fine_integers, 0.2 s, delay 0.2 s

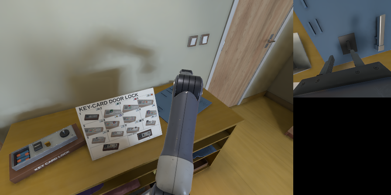R 471 -467 96, -1 1 -100, 3 -100 -1, 54. Base. Camera 12 104 734, 64 -42 -64, -55 -83 0
47077,-46661,9569,-31266,-504,105,5415,0,0,0

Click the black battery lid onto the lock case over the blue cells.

47673,-49731,5149,-31380,-232,80,5415,1,5,1
